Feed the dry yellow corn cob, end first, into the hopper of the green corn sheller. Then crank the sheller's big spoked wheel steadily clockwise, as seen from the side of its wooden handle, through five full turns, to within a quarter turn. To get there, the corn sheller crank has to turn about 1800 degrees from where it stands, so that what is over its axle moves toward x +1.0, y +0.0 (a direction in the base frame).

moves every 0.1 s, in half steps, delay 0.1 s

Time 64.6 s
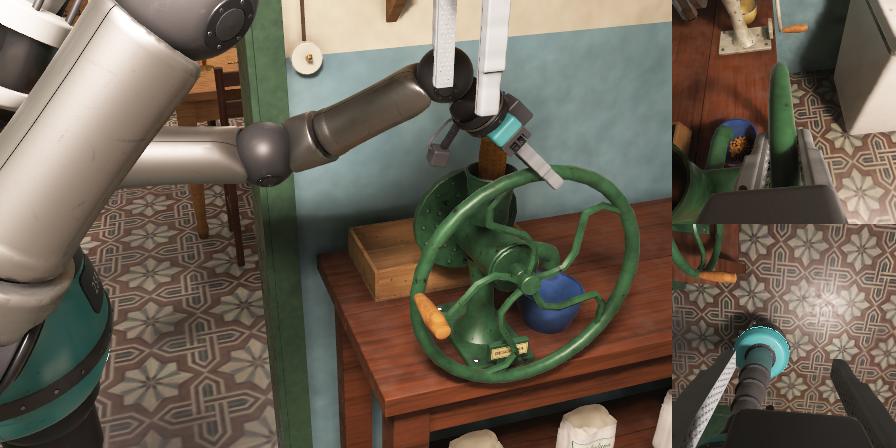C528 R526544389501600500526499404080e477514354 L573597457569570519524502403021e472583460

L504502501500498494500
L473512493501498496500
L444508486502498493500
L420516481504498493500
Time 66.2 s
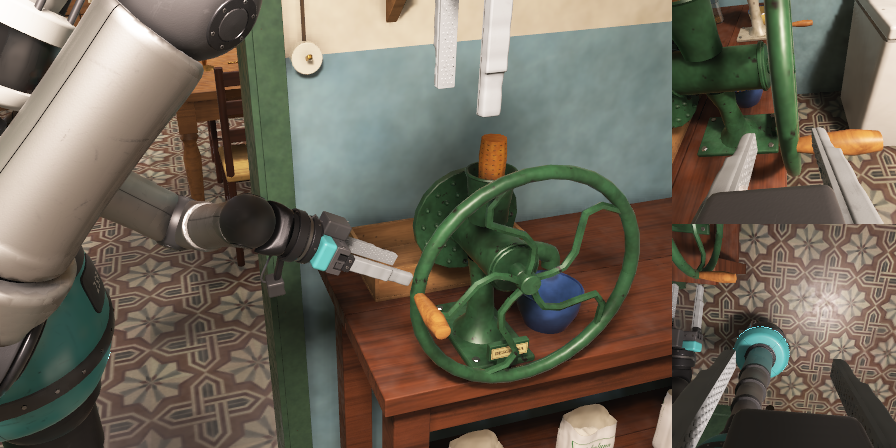C528 R526544389501600500526500404080e477514354 L517626443584548527530501405046e430620478

L498610501501498487500e451526487
L509608502501500487500e464524481
L521606507503500489500e479524475
L541596512501500489500e502522468
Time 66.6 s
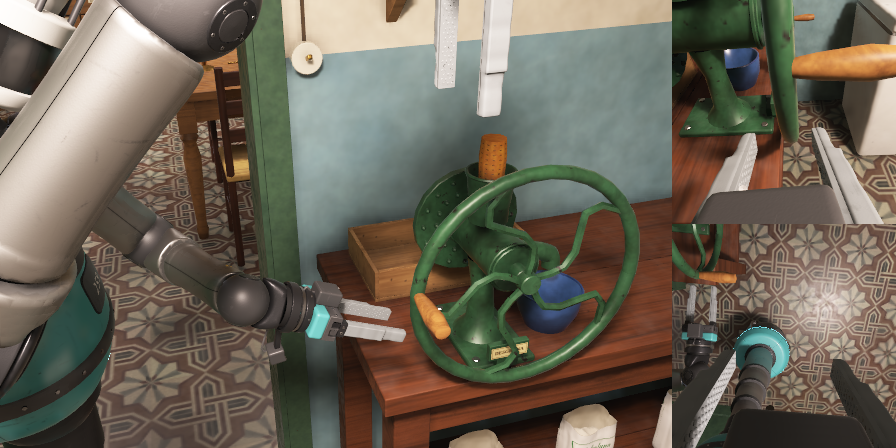C528 R526544389501600500527499404080e477515354 L517649443587540528531499405046e418626476

L563582516501500487500e523520464
L583556521501500487500e544514463
L592534524499500490490e557506466
L581516523500500492500
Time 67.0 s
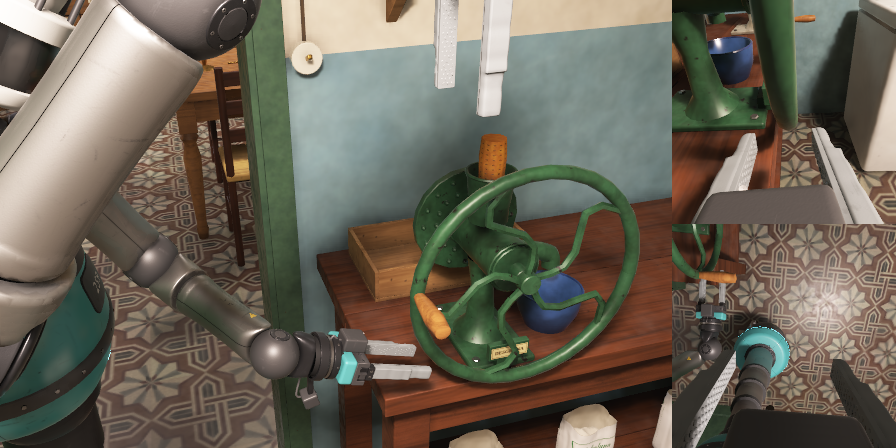C528 R526544389501600500526499404080e477514354 L529667445591532528530497405046e422630468

L561506516500500494500
L534500509
hold
hold
